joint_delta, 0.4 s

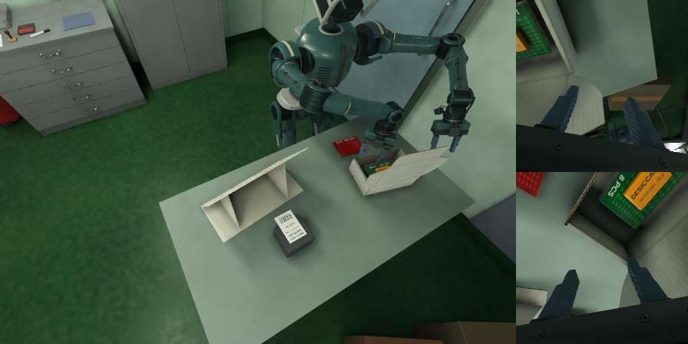R joints 106 10 -110 88 -85 79 -56, 488 -22 167, 17 -14 -98, 75 67 4, 63. L joints 104 48 -107 91 85 -64 11, 588 256 194, 40 -6 -91, 52 84 17, 60. Torso joints 413. Base. Camera 868 -707 988, -50 23 -83, 41 91 1

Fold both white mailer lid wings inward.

R554635479661411477174497 L500501500500500501500500 B500500500
